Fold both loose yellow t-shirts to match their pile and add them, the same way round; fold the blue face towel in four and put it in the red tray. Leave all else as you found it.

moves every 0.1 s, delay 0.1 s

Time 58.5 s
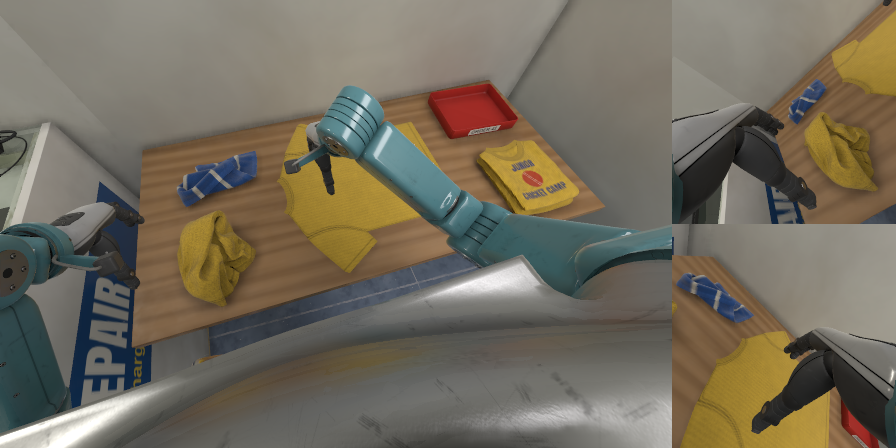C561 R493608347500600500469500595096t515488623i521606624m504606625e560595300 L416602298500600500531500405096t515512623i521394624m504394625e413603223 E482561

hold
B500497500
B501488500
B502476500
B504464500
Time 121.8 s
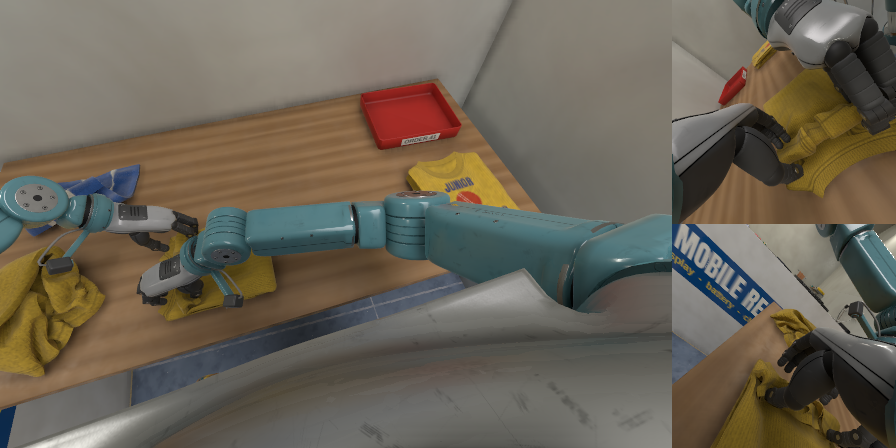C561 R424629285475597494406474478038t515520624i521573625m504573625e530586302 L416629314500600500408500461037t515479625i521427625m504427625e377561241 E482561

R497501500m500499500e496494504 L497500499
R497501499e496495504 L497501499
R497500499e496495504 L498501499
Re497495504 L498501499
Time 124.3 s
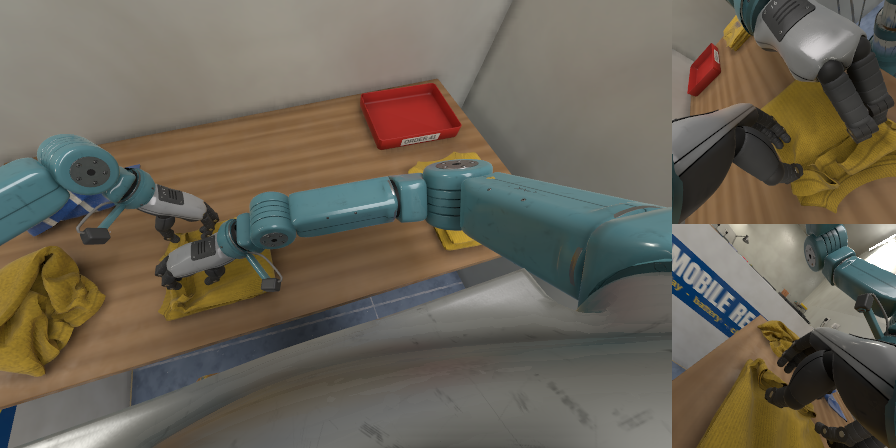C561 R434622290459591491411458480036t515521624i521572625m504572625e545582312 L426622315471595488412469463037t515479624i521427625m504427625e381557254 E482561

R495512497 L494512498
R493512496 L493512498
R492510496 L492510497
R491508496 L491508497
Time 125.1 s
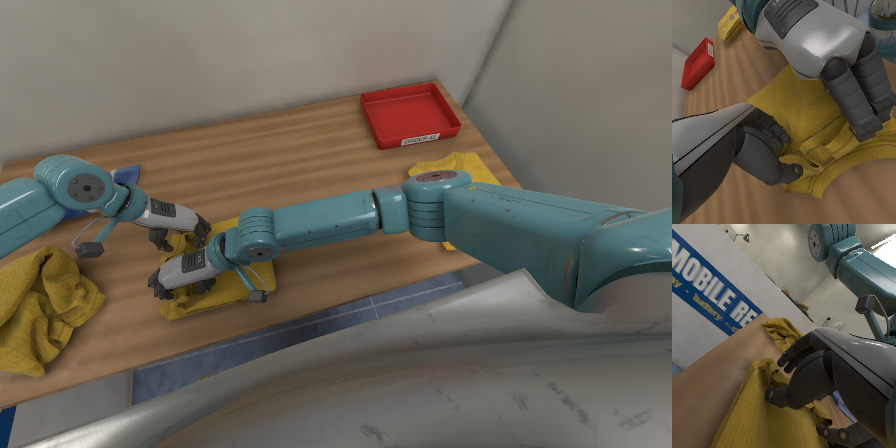C561 R426629287459591491411458480036t515521624i521572625m504572625e536584307 L418629312472595488412469463037t515479624i521427625m504427625e379559249 E482561

R482500494 L481501494
R481500494 L482501494e494494492
R480500494 L481500494
R479499493500500501500 L480500494
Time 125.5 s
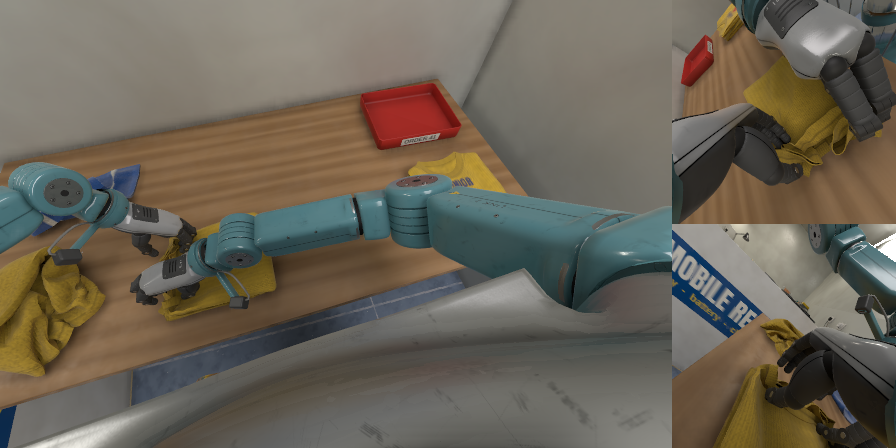C561 R418629285459591490411458480036t515521624i521572625m504572625e528583304 L410630310472595488412469463037t515479624i521427625m504427625e376557245 E482561

R479499493 L479499493
R480500494 L481499493
R484500495 L484500495
R489499497 L488500496
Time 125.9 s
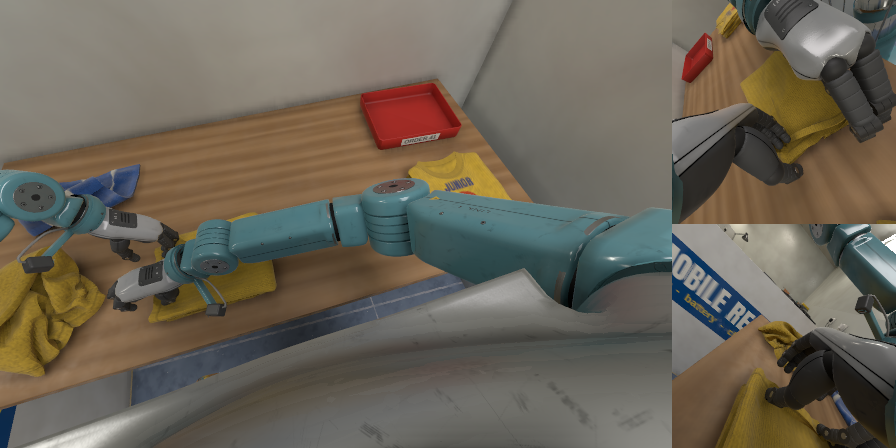C561 R410629282459591490412458480036t515521624i521572625m504572625e520580301 L402629307472595488412469463037t515479624i521427625m504427625e375555241 E482561

R494496498 L492497497
R497493499 L494494498
R499490499 L496489499
R499487500 L497486499
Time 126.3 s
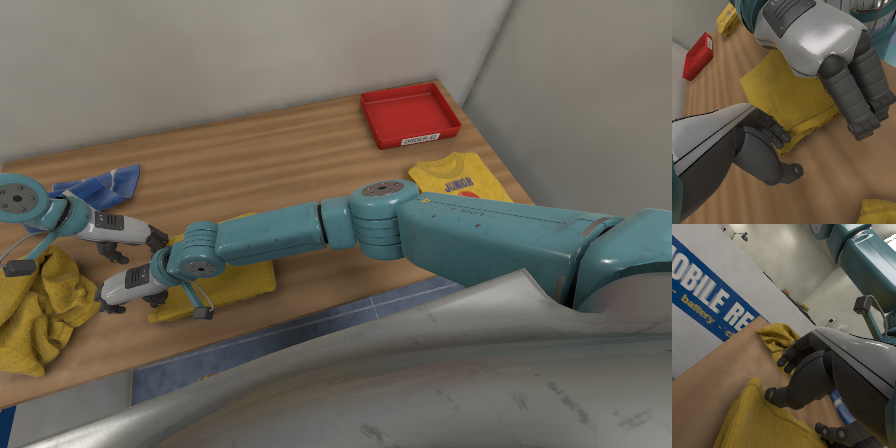C561 R407627281459591490412458480036t515521624i521572625m504572625e518580300 L398628306472595488412469463037t515479624i521427625m504427625e374554239 E482561

R500485500 L498485500
R500486500 L499487500
R500492501 L500492500
hold
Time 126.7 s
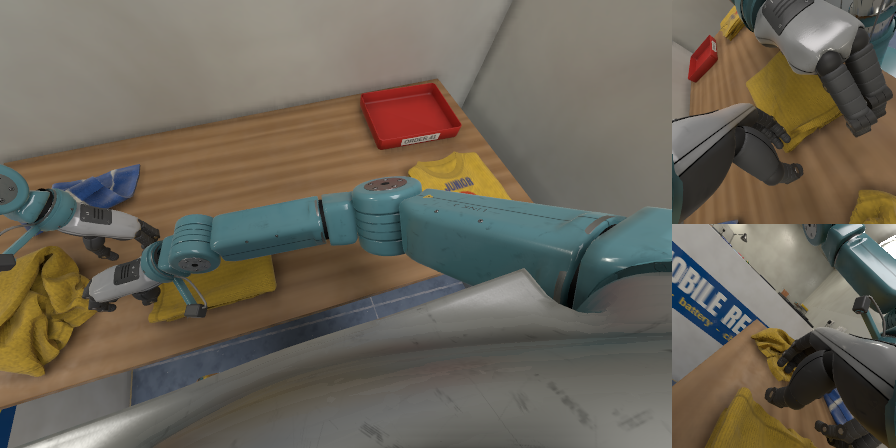C561 R407621281459591491412458480036t515521624i521572625m504572625e519579301 L398622306472595488412469463037t515479624i521427625m504427625e373552238 E482561

hold
R500500500
R502499500 L500499500t500503500i500497500m500497500
R511496503500501499500 L501497500500500499500t500509500i500491500m500491500
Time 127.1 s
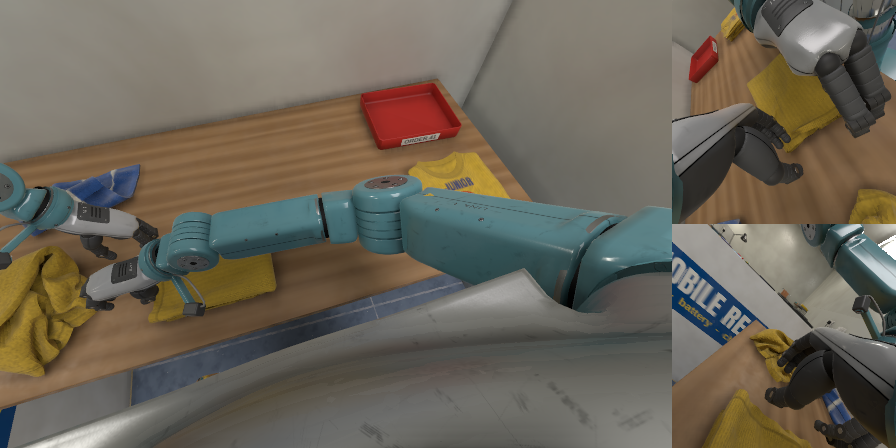C561 R407621281459591490412458480036t515521624i521572625m504572625e519579302 L398621306472595488412469463038t515480624i521427625m504426625e373552238 E482561

R522493507501502497500 L503495500501501498500t500514500i500486500m500486500
R529490510501503497500e526502516 L505494500501501497500t500517500i500483500m500484500
R532489512500503497500e529499519 L506494500501501496500t500518500i500483500m500483500
R534490513500503496500e531499517 L507494501502502496500t500517499i500483499m500483500
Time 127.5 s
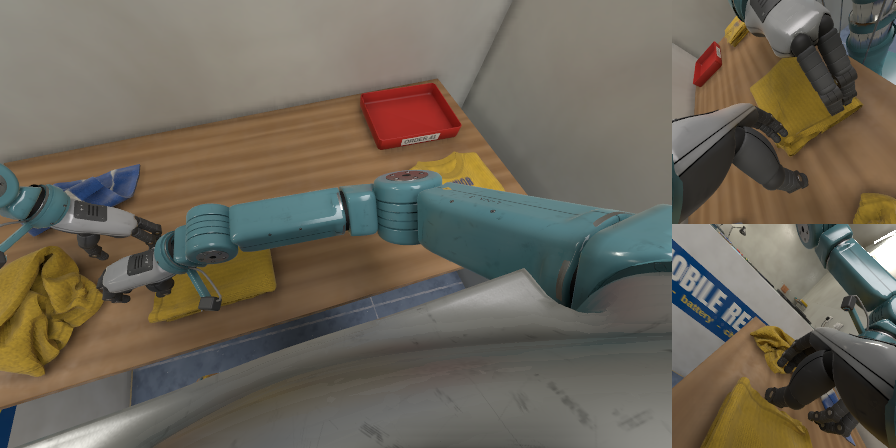C561 R419617285462592493409461483036t515521624i521572625m504572625e529580308 L400619306475596490411473464076t515498625i521407626m504408625e372552237 E482561

R536491514501504496500e532500514 L508495501502502496500t500514498i500487499m500486500
R539493515501505496500 L510497500501502495500
R541495517500507495500 L511499499501501495500
R542496518499509494500 L514500499502501496500
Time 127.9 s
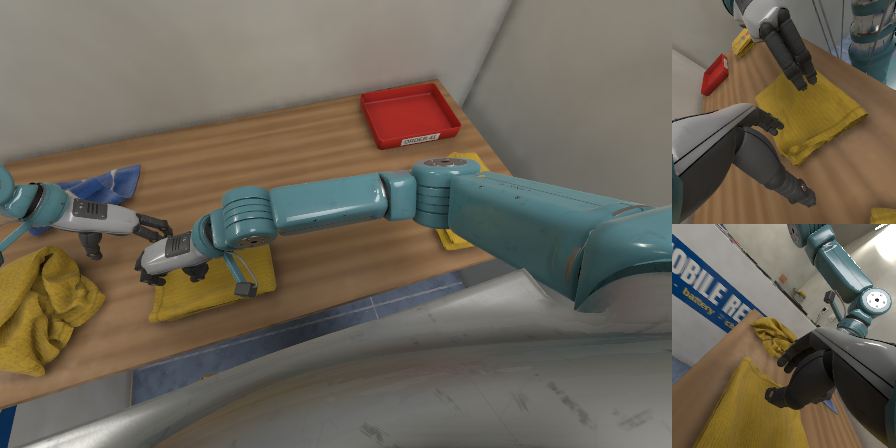C561 R435614292467594497406467490036t515521624i521572625m504572625e544581313 L404618306482598493408480465096t515511623i521394624m504394625e372552237 E482561

R543496519499510494500 L516500499502501497500
R545497520500511494500 L519500499501501496500
R545497522500512494500 L521501499501502496500
R545498523499512494500 L522501499501502496500
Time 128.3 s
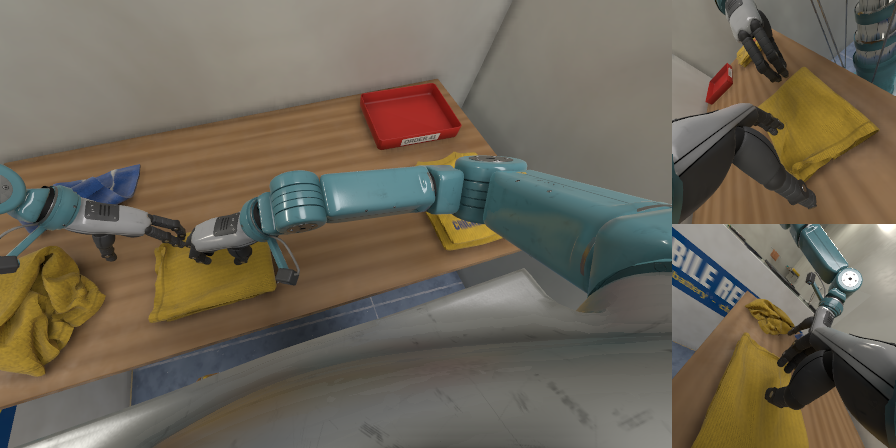C561 R454612300475597501403475506036t515521624i521572625m504572625e560581314 L412618305487599495407486467096t515512623i521394624m504394625e373553237 E482561

R546498525499512494500 L522501498501501496500
R546499526500511494500 L522502498502501496500e501501502
R545499525500511494500 L520502499502501496500
R543499525499512494500e536485499 L518502499501501496500
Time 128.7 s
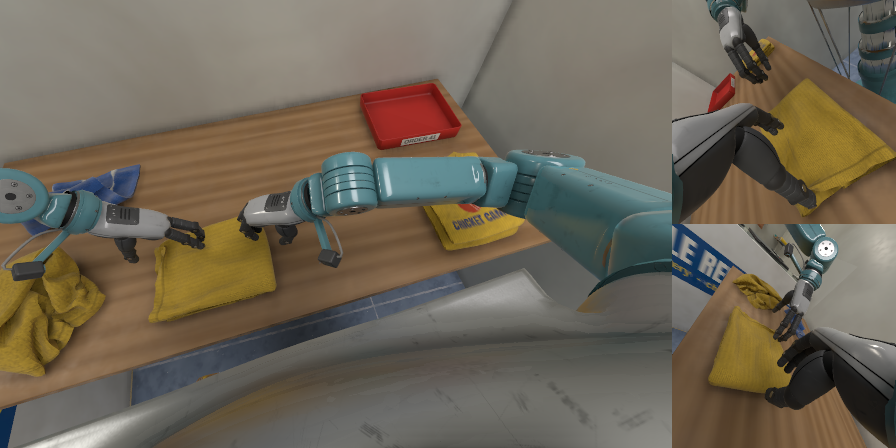C561 R474612311483598504404483523036t515521624i521572625m504572625e577577314 L421619305492600498405492468096t515512623i521394624m504394625e373554238 E482561

R542500526498514495500e534485498 L515502499501501496500
R541500528498515496500 L514503500501501497500
R540500528498515496500 L513504500
R538500529498514496500 L512505499500501499500
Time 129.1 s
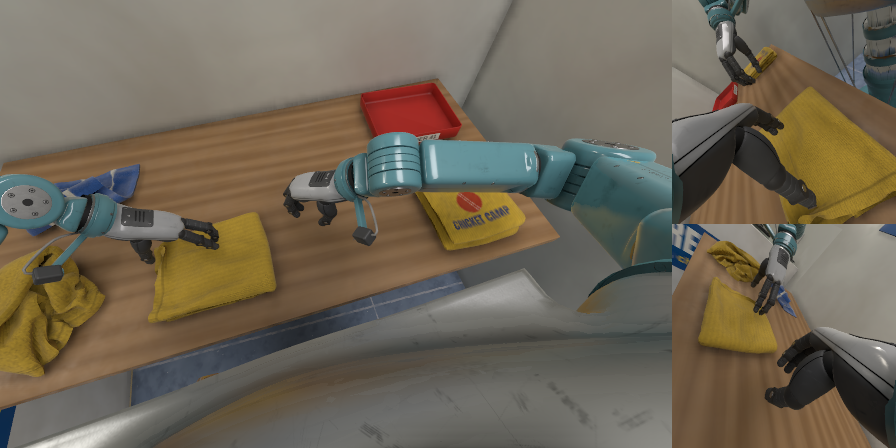C561 R492611323490599504410489543036t515521624i521572625m504572625e592571311 L428620305496600499405496469096t515512623i521394624m504394625e374556239 E482561

R536500529498514496500 L510506499500501498500
R533500529498514496500 L509506500
R531500528498514497500 L509506501501500499500
R529501527498512497500 L508507500501500499500
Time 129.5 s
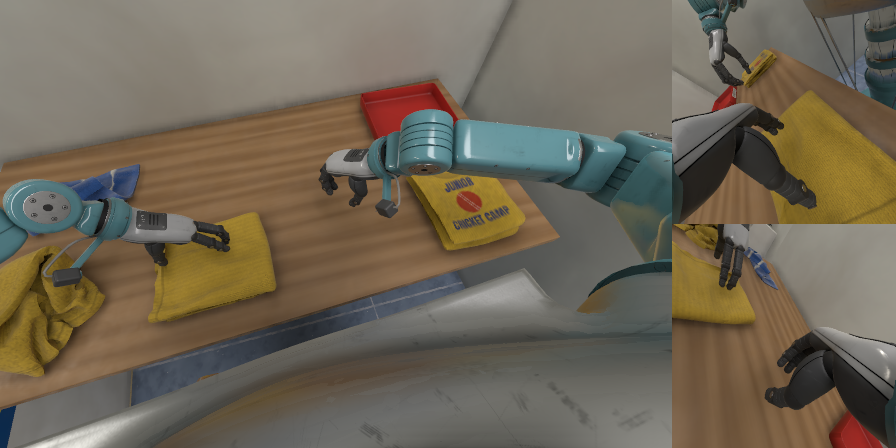C561 R507611335495600502420495560036t515521624i521572625m504572625e601565308 L432622305498600499405498470096t515512623i521394624m504394625e375558240 E482561

R527500526499511497500 L506507500
R524500524499511497500 L505506500500501499500
R521500521499510497500 L504505500
R513500513 L503503500
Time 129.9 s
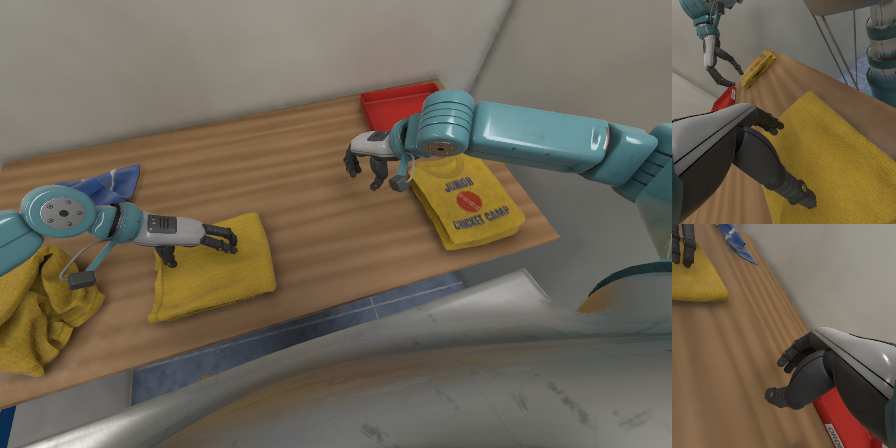C561 R517611345500600500431500572036t515521624i521572625m504572625e605562307 L434625305500600500404499471096t515512623i521394624m504394625e376560241 E482561

hold
hold
hold
hold
L500504500
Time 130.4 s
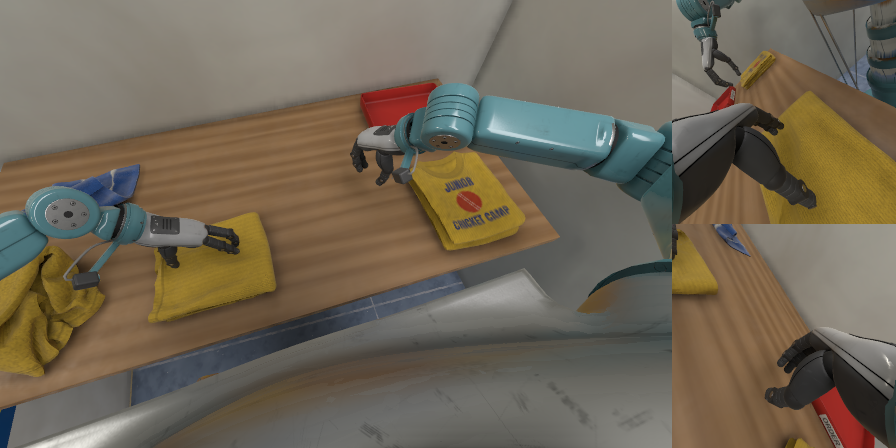C561 R519611346500600500432500573036t515521624i521572625m504572625e605561307 L435625305500600500404499471096t515512623i521394624m504394625e376560241 E482561

L500508500
L500511500
L500512500
L500512500
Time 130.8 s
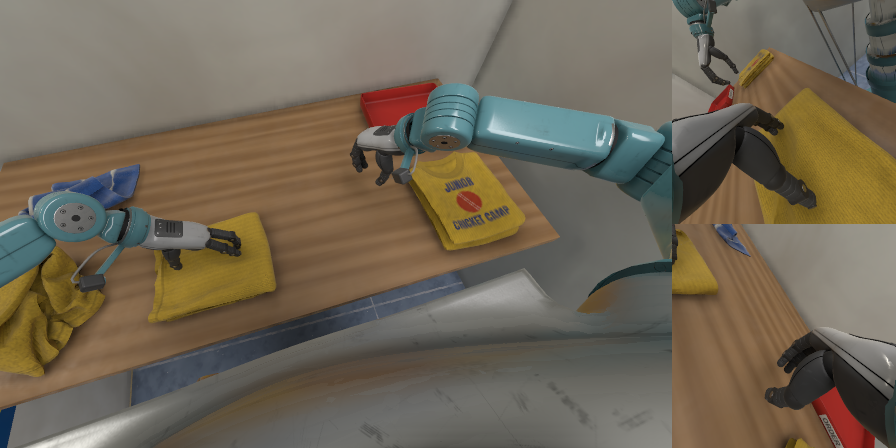C561 R519611346500600500432500573036t515521624i521572625m504572625e605561307 L435628305500600500404499471096t515512623i521394624m504394625e377562241 E482561

L500512500
L500511500
L500509500
L500505500
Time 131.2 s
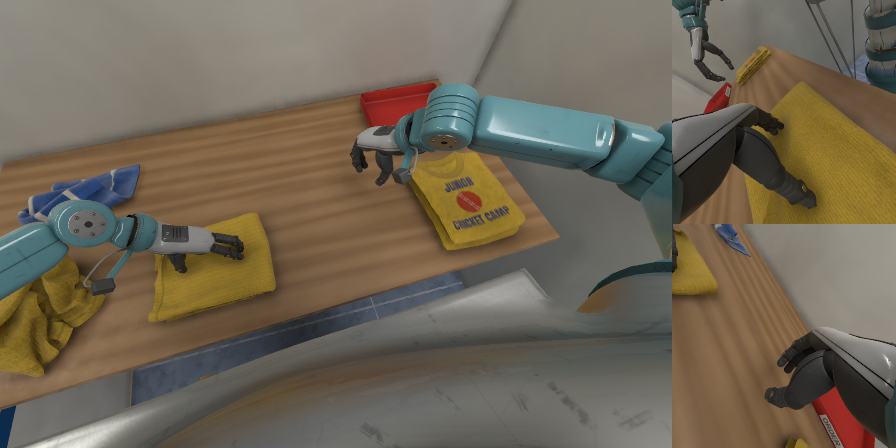C561 R519611346500600500432500573036t515521624i521572625m504572625e605562307 L435634305500600500404500471096t515512623i521394624m504394625e378564241 E482561

hold
hold
L499501500500500500500
Lm501499500
hold
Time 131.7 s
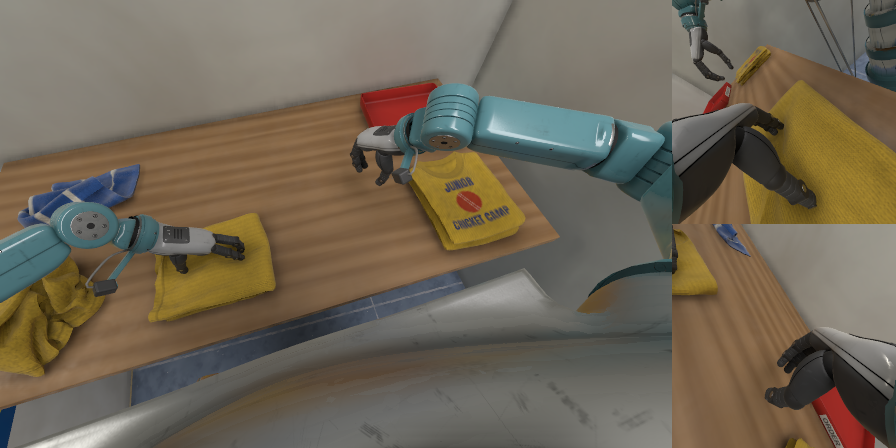C561 R519611346500600500432500573036t515521624i521572625m504572625e605562307 L435634305500600500404500471096t515512623i521394624m504394625e378564241 E482561

L500501500
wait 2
L500501499500500500500m500500501
L500502500500500499500
L500503500501500498500
hold
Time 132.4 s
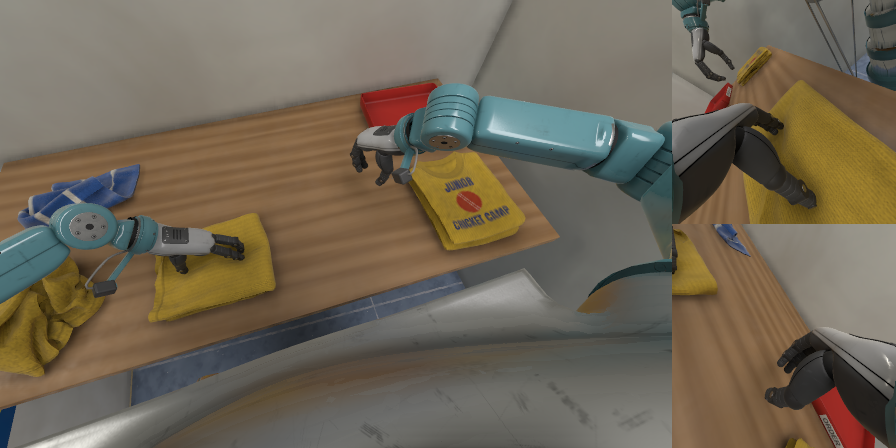C561 R519611346500600500432500573036t515521624i521572625m504572625e605562307 L435634305502600501404502471096t515512623i521394624m504394626e378565240 E482561

hold
hold
L503501501499496501500
L506501502499492500500m500500499
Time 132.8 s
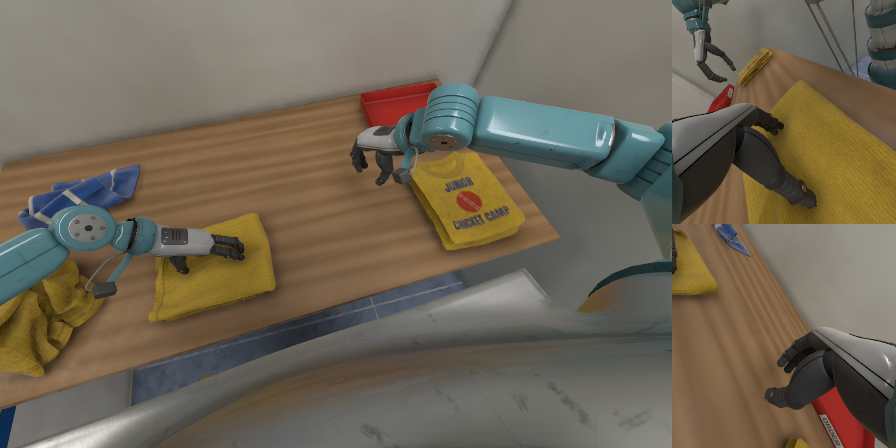C561 R519611346500600500432500573036t515521624i521572625m504572625e605562307 L435634305502600501405502469096t515512623i521394624m504394626e378565240 E482561

L508501503500490500500
L508501504500489500500i500500499m499499499e500498501
L509501504500487501500
L510501505500486501500
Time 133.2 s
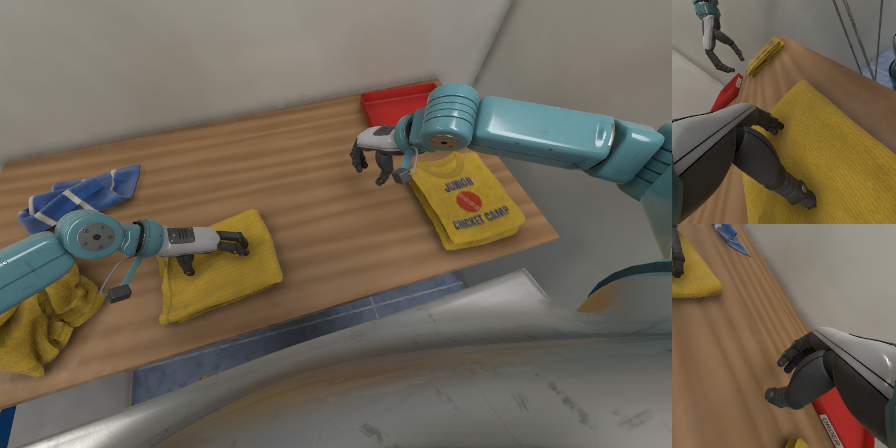C561 R519611346500600500432500573036t515521624i521572625m504572625e605562307 L437635306502600501410503456096t515512623i521395624m505394625e378565240 E482561

L511501504500486500500
L511501504500486500500i500503501
L512501504500485500500i500505502m499498501
L513501505500484500500t501499500i500507503
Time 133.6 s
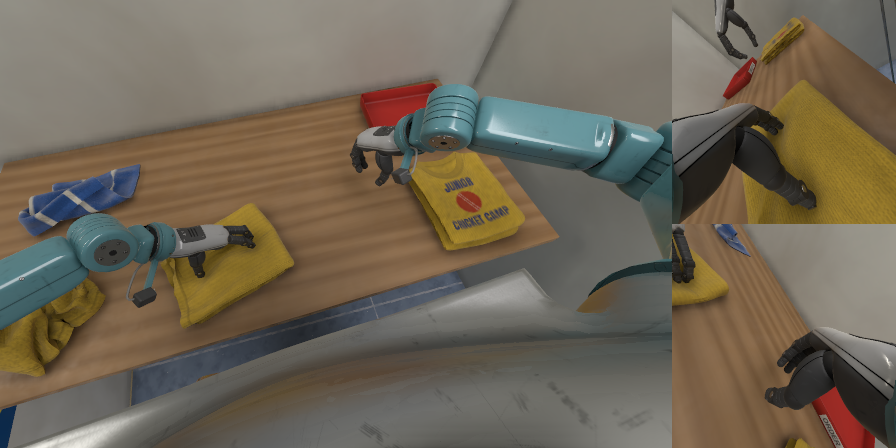C561 R519612346500600500432500573036t515521624i521572625m504572625e605562307 L442635308502600502422502437096t515512623i521396624m504395625e379567240 E482561

L513501505500484500500i500508502
L513502504499483500500t501498500i500508502
L513502504499483501500t501497500
L513502505499483501500t501496500i500505501m499496499
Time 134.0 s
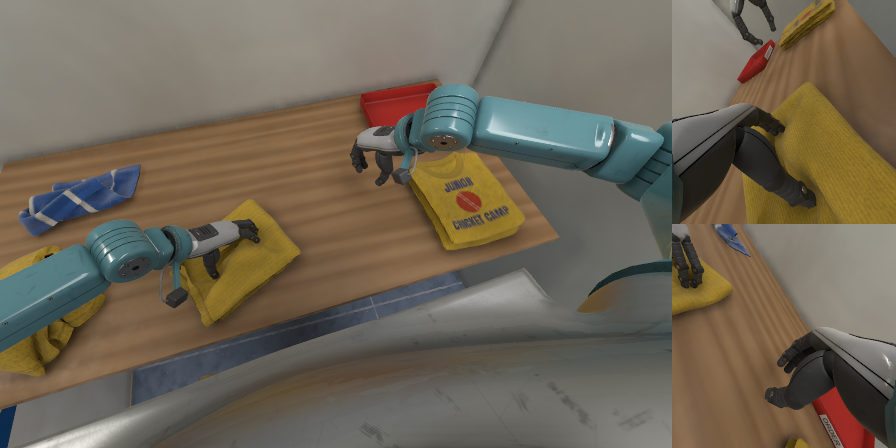C561 R519612346500600500432500573036t515521624i521572625m504572625e605562307 L448635310502600502440503420096t515511623i521402626m504396626e382573239 E482561

L513502505500483500500
L513502504500482500500m499495499
L513502504499482501500i501503501
L513502504499482501500i501503501
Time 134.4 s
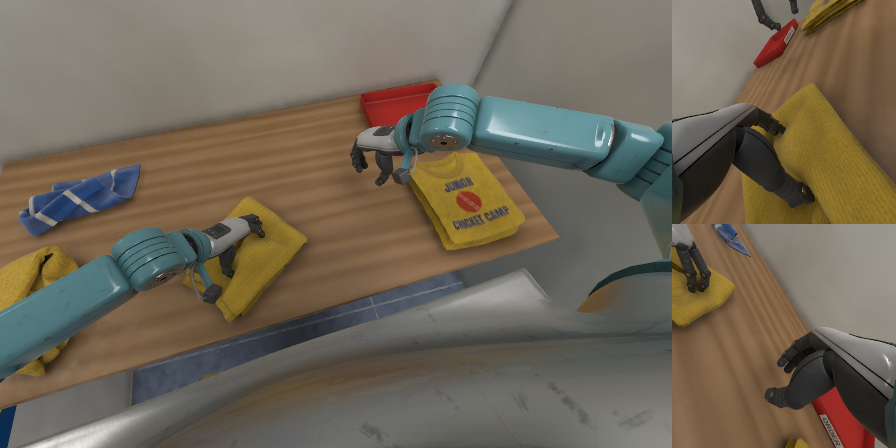C561 R519611346500600500432500573036t515521624i521572625m504572625e605562307 L453634312501600503461503408094t515508622i520404626m504394625e388581239 E482561

L513502504499483501500i501503501
L513502504499483500500e519516507
L513502504499483500500
L513502503499484500500i501502500
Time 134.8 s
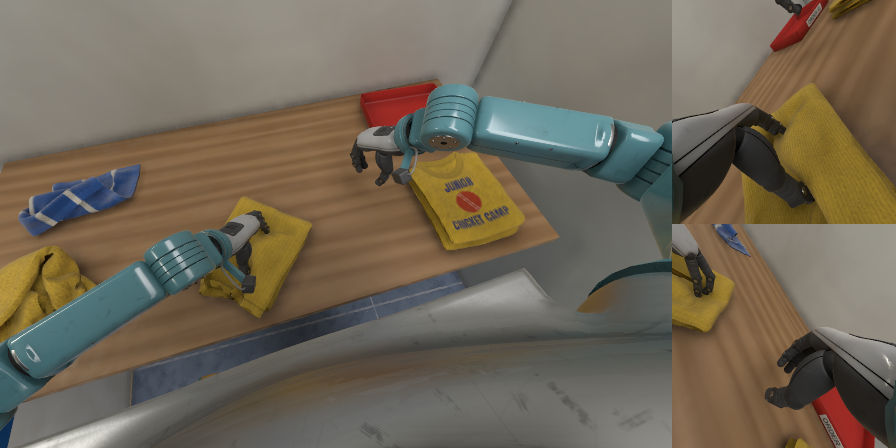C561 R519611346500600500432500573036t515521624i521572625m504572625e605562307 L458634313501600503485503401094t515508622i521405627m504394625e396588242 E482561

L513502503499485501500t501500501i501501500
L512502503499485501500
L512503502499485500500i501501500
L511502502500486500500t502499500
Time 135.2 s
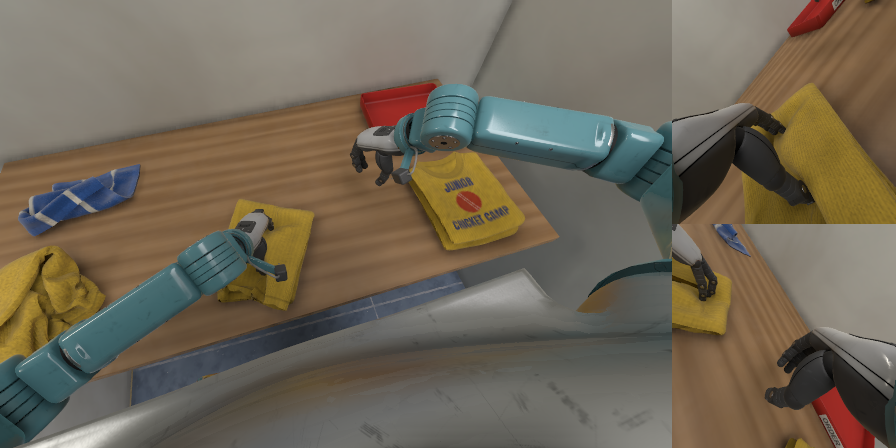C561 R519611346500600500432500573036t515521624i521572625m504572625e605562307 L463634314500600503507503400095t515508623i521404626m504393625e406593244 E482561

L510502502500487500500
L510502502499488500500
L510502502499489500500
L508502501499491500500i501503501
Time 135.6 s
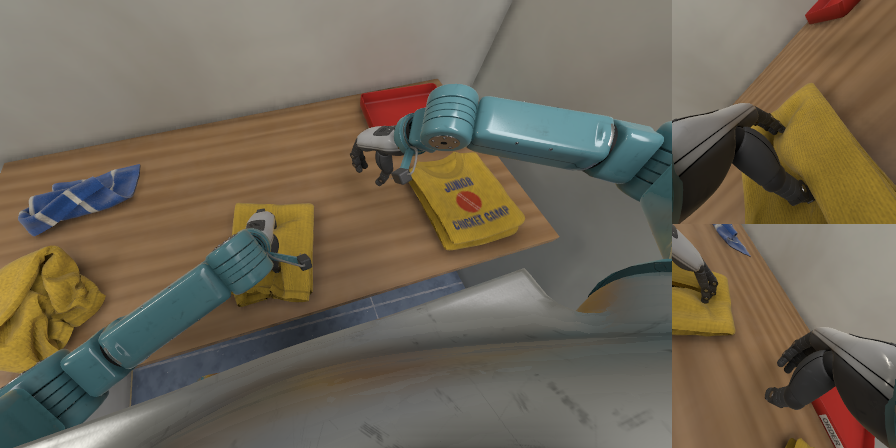C561 R519611346500600500432500573036t515521624i521572625m504572625e605562307 L467634315499600503524503403095t516508623i521403626m504392625e414597246 E482561

L505502500499494500500m500499500
Lt501499501i501504501
hold
L501502500
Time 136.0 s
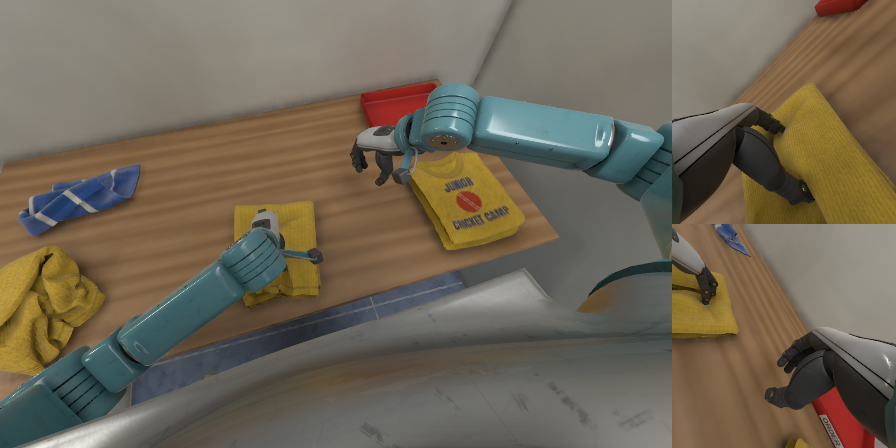C561 R519611346500600500432500573036t515521624i521572625m504572625e605562307 L468634315499600503529503404095t516507624i521403626m504392625e417598246 E482561

Lt500500499m499500500
hold
Lm499500500
Lt501499501m500501500
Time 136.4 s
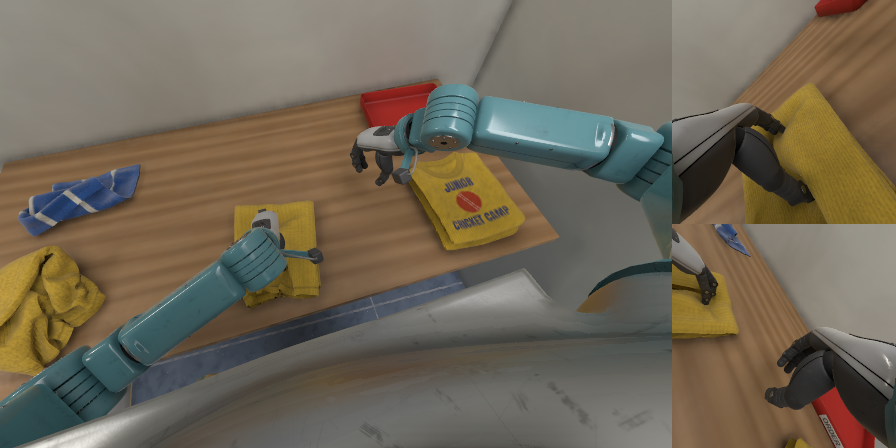C561 R519611346500600500432500573036t515521624i521572625m504572625e605562307 L468634315499600503529503404095t516507623i521403626m504393625e417598246 E482561

Lt501499501
hold
hold
Lt501501499
hold
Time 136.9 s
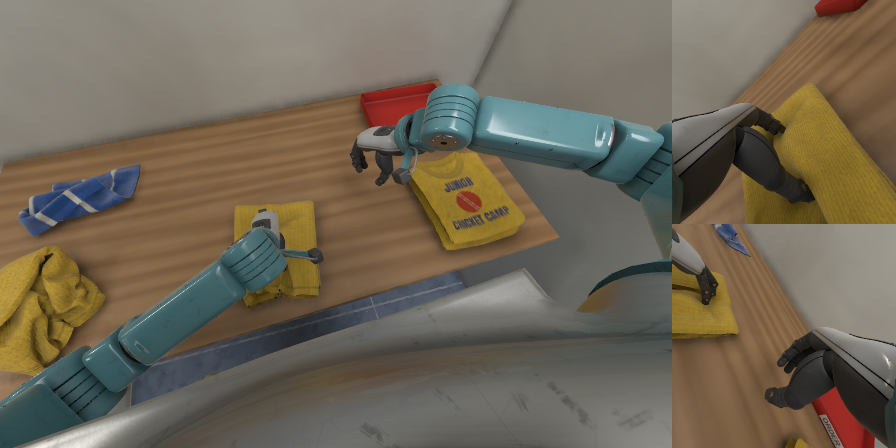C561 R519611346500600500432500573036t515521624i521572625m504572625e605562307 L468634315499600503529503404094t516507623i521403626m504393625e417598246 E482561

hold
Lt501499500
L500502499499501500500
L497502498499503500500
L494502498499505499500t500499501
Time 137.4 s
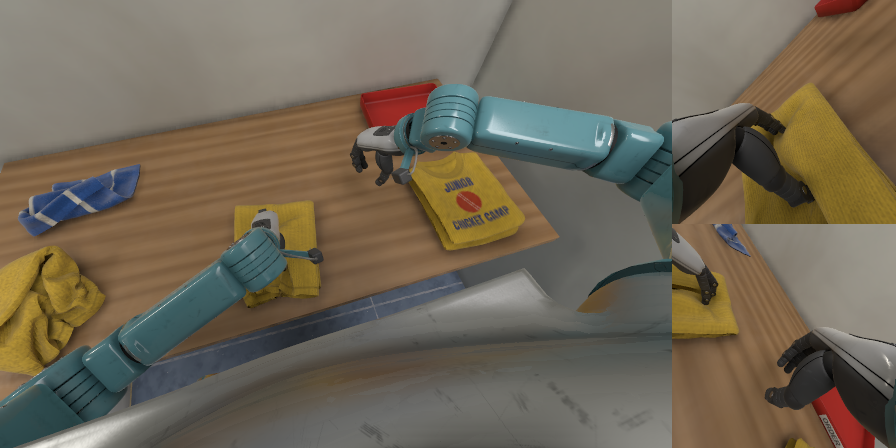C561 R519611346500600500432500573036t515521624i521572625m504572625e605562307 L468634315499600503529503404094t516507623i521403626m504393625e417598246 E482561

L493502497499506499500i500503500e485494497
L492502497499507500500
L491502497499507500500m499500501
L492502497499506500500t499501499i500503501
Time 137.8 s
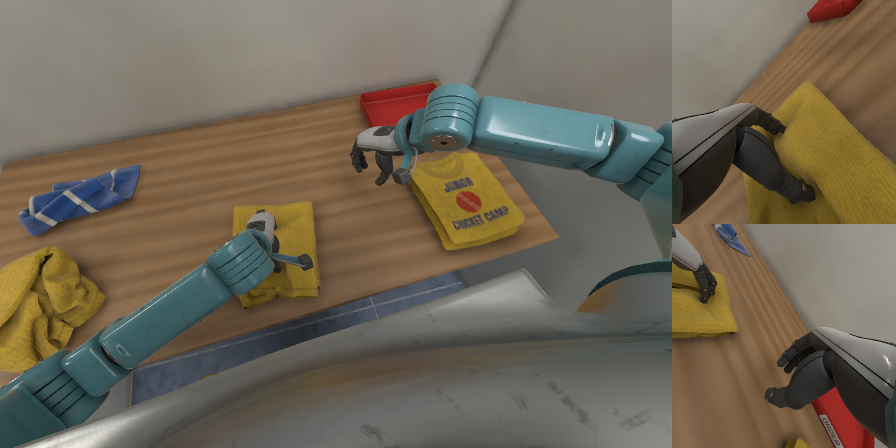C561 R519612346500600500432500573036t515521624i521572625m504572625e605562307 L465634314500600503519503402093t517507624i521404626m505394625e410596245 E482561

Li500504501m498500500
hold
Lt499502501i499504501
Lt499503501
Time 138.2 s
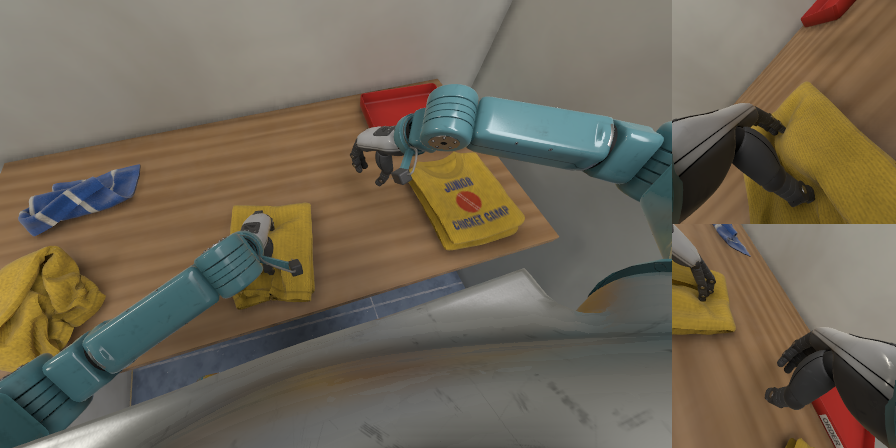C561 R519612346500600500432500573036t515521624i521572625m504572625e605562307 L464634314500600503515503401093t516507623i521404626m504394625e408595244 E482561

L498501500
L498492500t500502499m499499500
L498483500i500503500
L500477500499501500500i500501500m500499500
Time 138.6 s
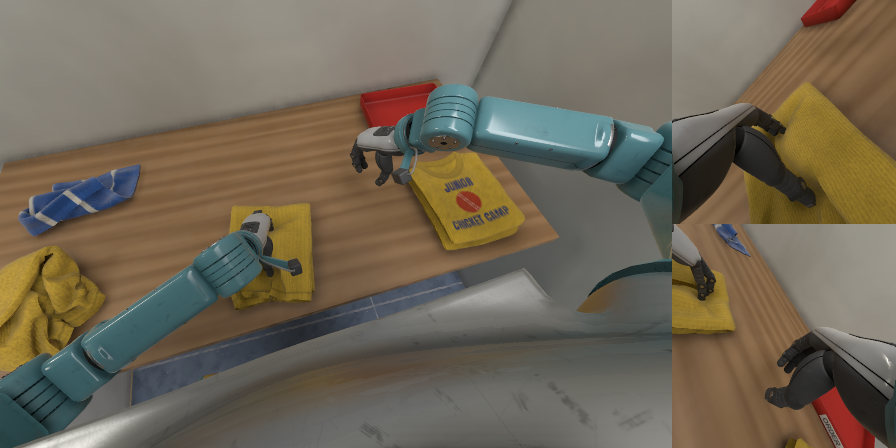C561 R519612346500600500432500573036t515521624i521572625m504572625e605562307 L463632314500600503515503401096t515511623i520407627m503394625e408594245 E482561

L500476501499502500500t500501500i501491498m501500500
L496479504496506500500i501488498
L491482508494511500500i500490498
L485485513493513500500i500495499
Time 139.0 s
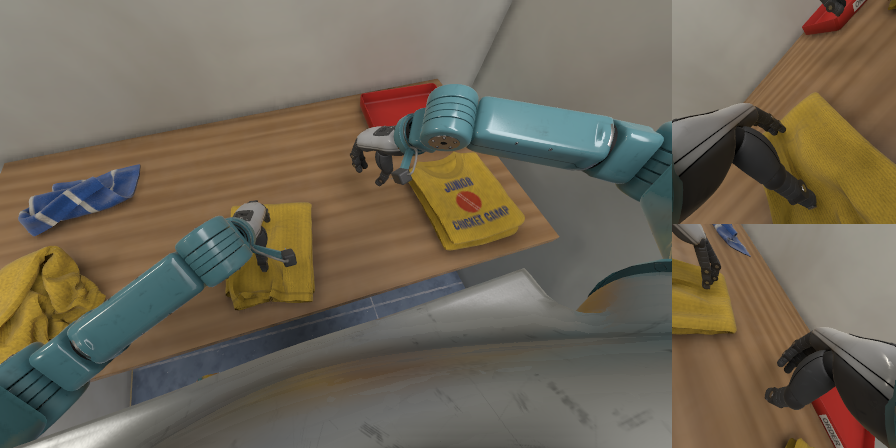C561 R519612346500600500432500573036t515521624i521572625m504572625e605562307 L462623314500600499509499400096t515512623i521397625m504394625e405591249 E482561

L479486516493513500500
L474489519493513500500
L472492522493512500500
L472495522494511500500
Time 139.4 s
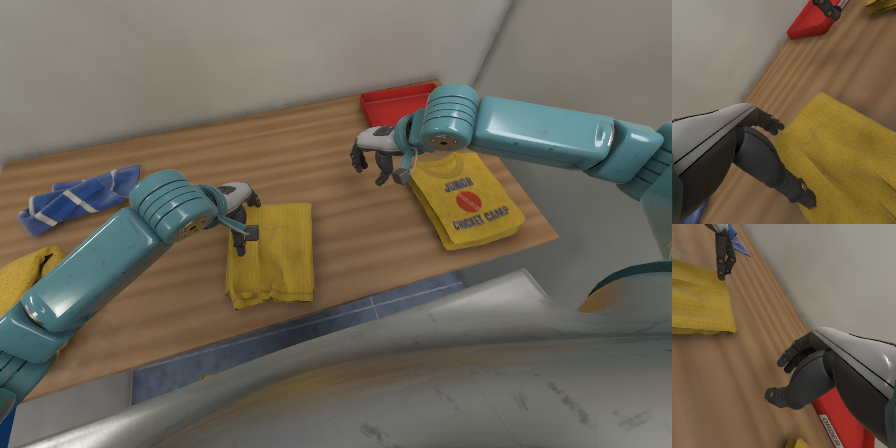C561 R519612346500600500432500573036t515521624i521572625m504572625e605562307 L453618321498599488490488401096t515512623i521396625m504394625e399583254 E482561

L475496519496509500500
L484498511498505500500
hold
hold
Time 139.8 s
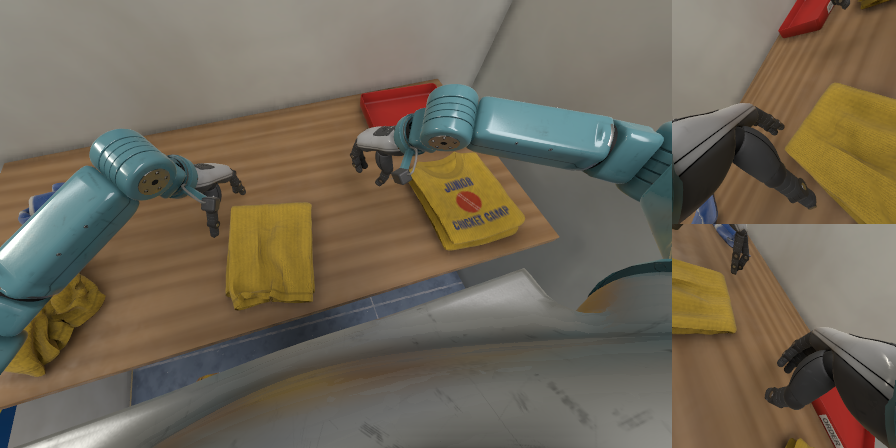C561 R519612346500600500432500573036t515521624i521572625m504572625e605562307 L444616327497599483479483404096t515512623i521396625m504394625e396579256 E482561

L501500500500500500500
hold
R499500500t500502500i500498500m500498500 Lt500493501i500503501m500503500
R495502500499501499500t500503500i500499500m500499500 L501501501499500500500t500488502i500508501m500508500
R490503500497502498500t501509498i500496499m500497499 L501502503498501501500t500485501i500511500m500512500
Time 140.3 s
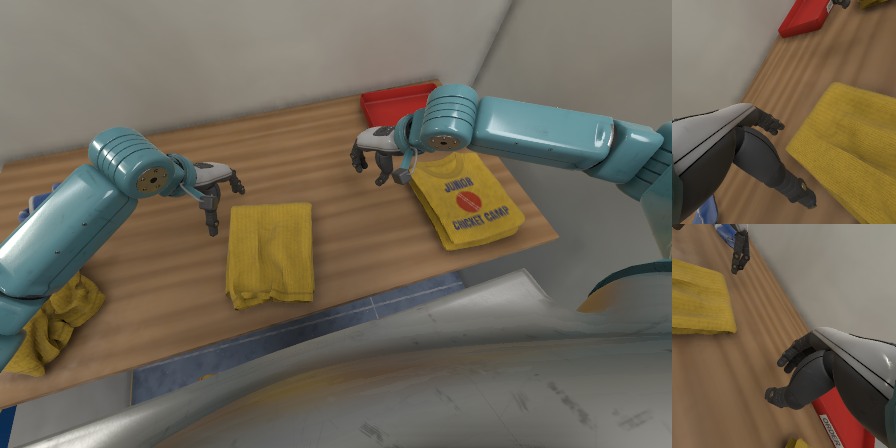C561 R518612346500600500432500573035t515521624i521572625m504572625e605562307 L444616327497599483479483404096t515510624i521396625m504394625e396579256 E482561

R486504500496502498500t500501500i501500500m500499500 L501503505497502501500t500488500m500512500
R484504499496502497500i500500501 L500503506497502501500t500490499i500504498m500512500
R482505499496503497500i500501501 L501503506497501501500t500489500i500506499m500512500
R481505499496503497500e477506513 L501503506497501501500t500487500i500512500m500512500
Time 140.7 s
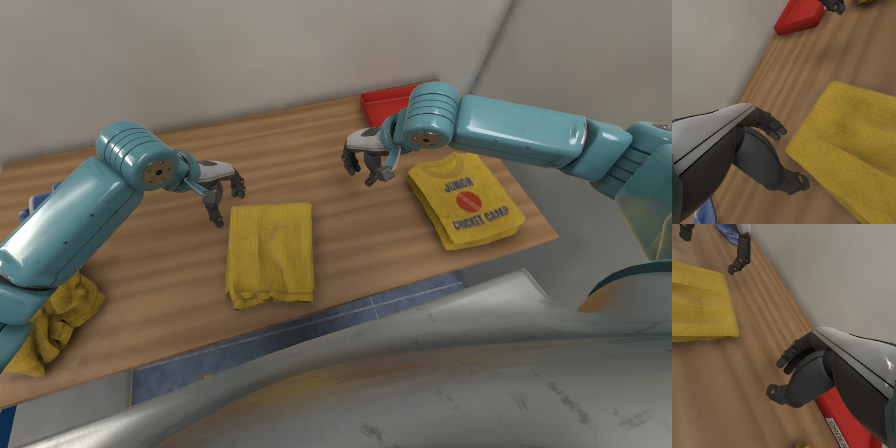C561 R513613345503600495434506575030t515525624i521571625m504570625e599565311 L445617329495598480477479405070t515494624i521408625m504409625e398578259 E482561

R480505499496503497500 L501503506497502501500t500487500i500513500m500512500e503495509
R480505500496503496500 L501503506497502501500t500490500i500512500m500512500
R479506500495503496500 L501503507497502501500t500498500i500511500m500505500
R479506499495503496500 L502504507497502501500t500498500i500505500m500505500
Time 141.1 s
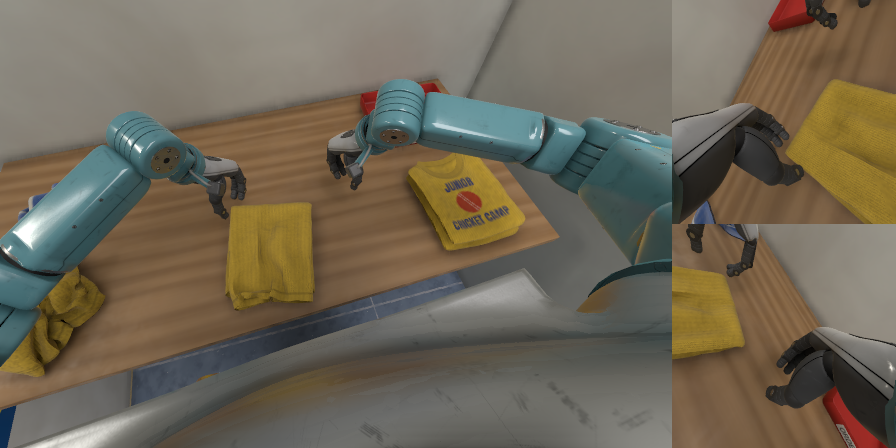C561 R504615345509599488438515577032t515524624i521571626m504570625e585568317 L445619332493596475475473407038t515478624i521424625m504426625e400576263 E482561

R478506499495503497500 L502503507497502501500t500502500i501500500m500501500
R478506499495503497500 L501504507496502501500t500494499i500503499m500504499
R478506499495504496500 L501504507496502501500t500499500i500502500m500501500
R478506499495504496500 L501503507497502501500t500496500i500503500m500502500
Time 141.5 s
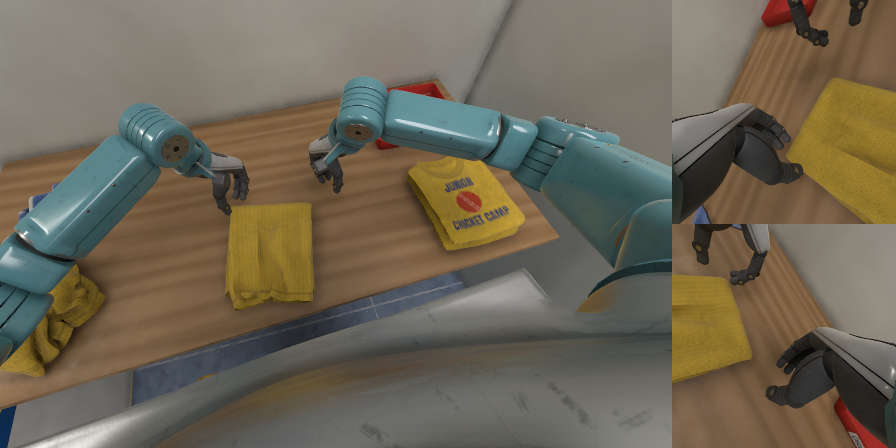C561 R495618344513597479443524578032t515524624i521571626m504570625e573570320 L446620334491595470473468409033t515477624i521429625m504429625e404575268 E482561

R479506499496503496500 L502503506497502501500t500491498i500506499m500504499
R480506499496503497500 L501503506497502501500t500501500i500500501m501500500
R480506499496503497500 L501503506497502501500i500498500m500499500
R481505499496503497500 L501503506497501501500
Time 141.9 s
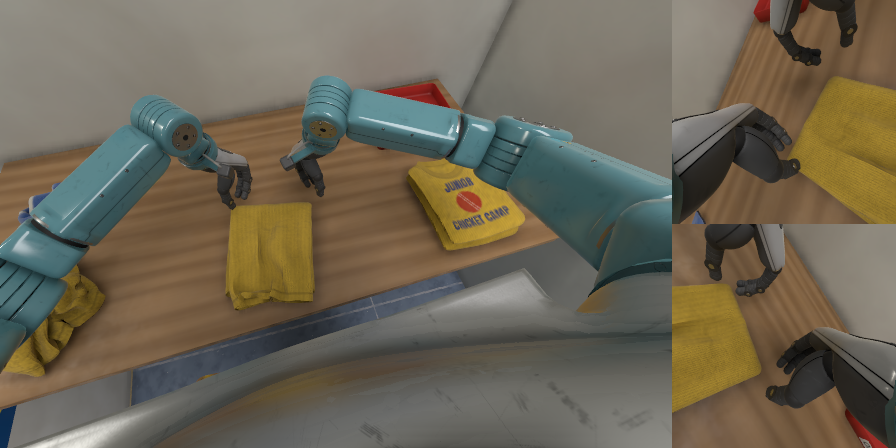C561 R486621344517594472449533579032t515524624i521571626m504570625e561571321 L446622337488593465471463412027t515473624i521431625m504431625e407573271 E482561

R482505499496502497500 L501503506497501501500i500499500
R484505500496502497500 L501503506497502501500
R485504500496502498500 L501503505
R487503500497502498500 L501502504498501500500
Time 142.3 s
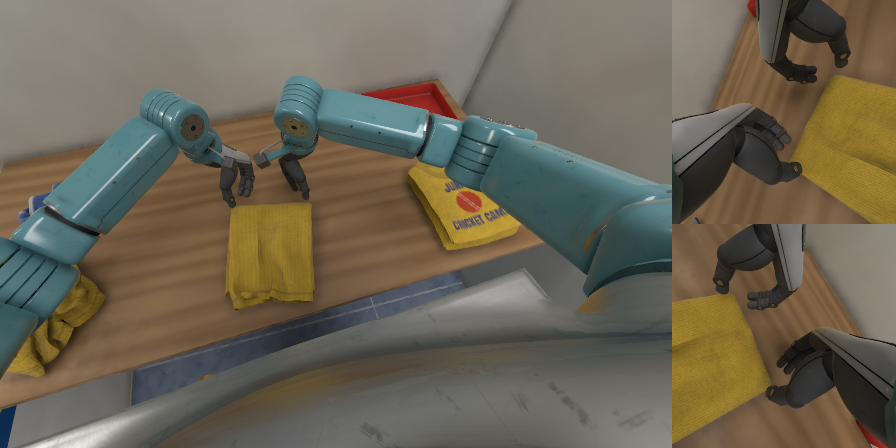C561 R480622343520592466453539579032t515524624i521571626m504570625e553571321 L446623339486591462470459414032t515477624i521429625m504430625e410572274 E482561

R492502500
hold
L500500500
hold
